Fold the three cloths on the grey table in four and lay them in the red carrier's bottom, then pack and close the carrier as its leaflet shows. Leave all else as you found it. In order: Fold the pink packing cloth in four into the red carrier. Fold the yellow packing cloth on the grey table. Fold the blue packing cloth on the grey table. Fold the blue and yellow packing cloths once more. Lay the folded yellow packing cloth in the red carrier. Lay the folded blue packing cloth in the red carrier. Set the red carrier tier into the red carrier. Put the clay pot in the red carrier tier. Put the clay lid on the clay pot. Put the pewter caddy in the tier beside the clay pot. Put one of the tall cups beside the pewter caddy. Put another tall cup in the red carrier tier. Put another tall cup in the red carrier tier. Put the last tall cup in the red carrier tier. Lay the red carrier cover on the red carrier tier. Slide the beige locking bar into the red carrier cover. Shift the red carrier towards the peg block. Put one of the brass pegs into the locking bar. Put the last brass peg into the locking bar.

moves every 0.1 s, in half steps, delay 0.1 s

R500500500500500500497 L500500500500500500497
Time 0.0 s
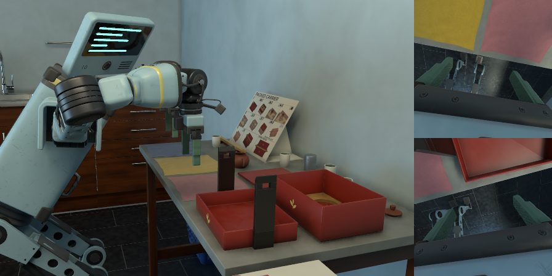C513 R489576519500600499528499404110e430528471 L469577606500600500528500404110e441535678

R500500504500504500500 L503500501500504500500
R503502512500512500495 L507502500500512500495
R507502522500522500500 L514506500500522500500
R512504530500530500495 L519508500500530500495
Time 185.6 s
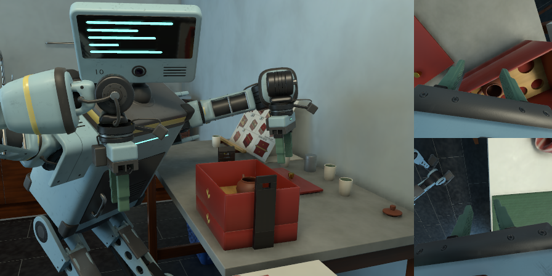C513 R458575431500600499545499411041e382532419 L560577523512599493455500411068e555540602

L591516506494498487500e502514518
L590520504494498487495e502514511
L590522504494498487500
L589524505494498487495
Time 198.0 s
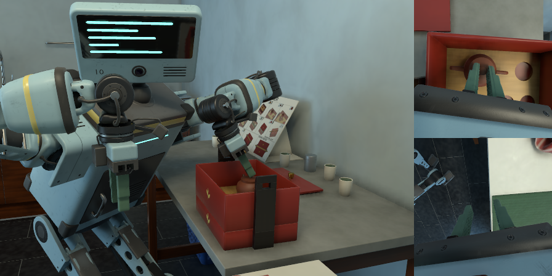C513 R458575431500600499545499411041e382532419 L533588520549587505511500401015e549530581

L500502500
hold
hold
L500502500500500500515
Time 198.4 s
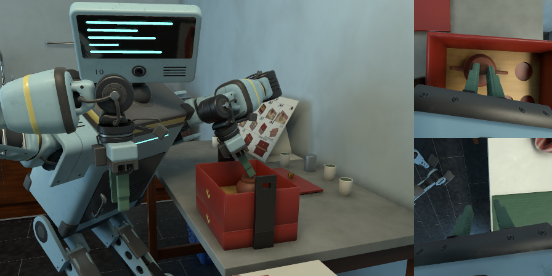C513 R458574431500600499545499411041e382532419 L533588520549587505511500401015e549530581

hold
L500502500
hold
hold
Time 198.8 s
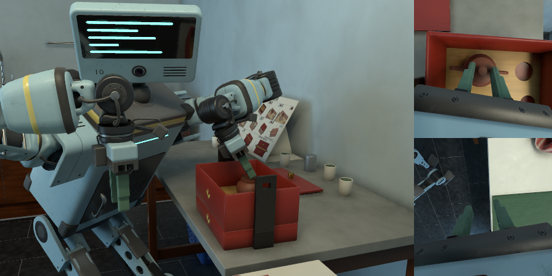C513 R458575431500600499545499411041e382532419 L533588520549587505511500401030e549531581

hold
L497492499
L497482499
L494470499
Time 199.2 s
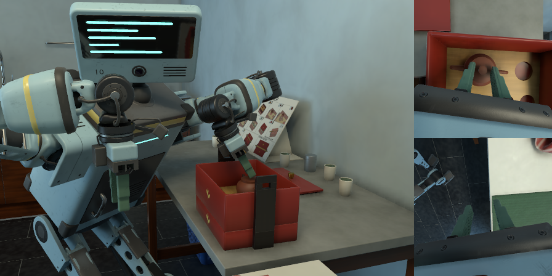C513 R458575431500600499545499411041e382532419 L533586520549587505511500401030e549530581

L496464500500500500503
L506462506500500504500e496480519
L520464516499500510508
L538470526498500515500
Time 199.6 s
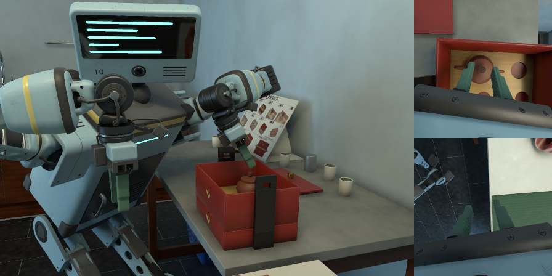C513 R458574431500600499545499411041e382532419 L534578522546589505511500401041e549526585

L553474535497500521509
L564474542497500525500
L569476549498500527510
L568482554497500525500
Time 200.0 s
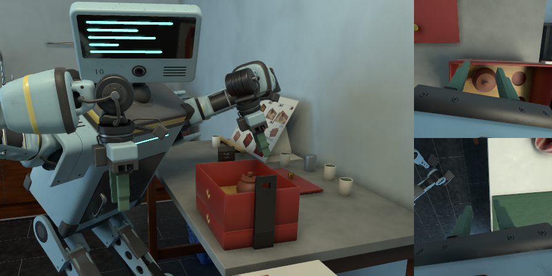C513 R458575431500600499545499411041e382532419 L545573529532595503511500401057e551530598

L564486556498500523500e499520574
L558492562499498517500
L552498571499498513504
L546508577499498510500
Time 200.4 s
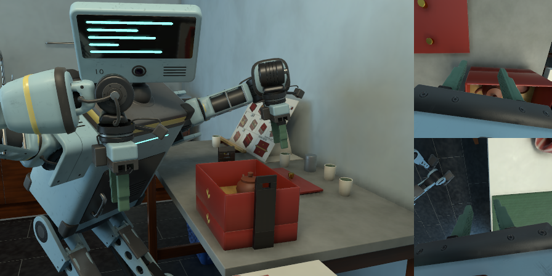C513 R458575431500600499545499411041e382532419 L559571542517599502512500401064e552535614

L542512582500498507500
L542514585500500504500
L542514585499500506504e475522573
L542514585499498506500
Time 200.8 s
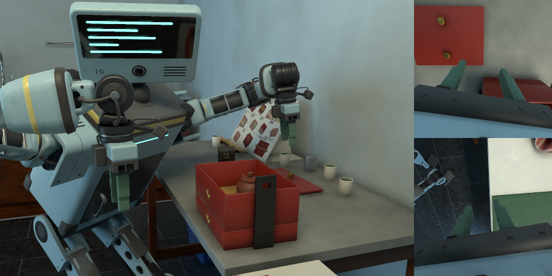C513 R458575431500600499545499411041e382532419 L568573560512599501512500401068e549542630

L539512584499498506500
L539514584500498504500
L542514585500498504504
L542514585500500507500
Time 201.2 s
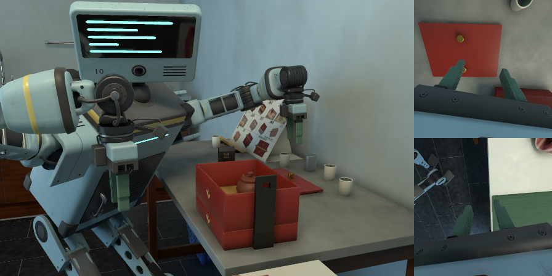C513 R458575431500600499545499411041e382532419 L577576578507600501514500401072e543547643

L542514585500500507500
L541514583500498504500
L541514583500498504504
L541516583
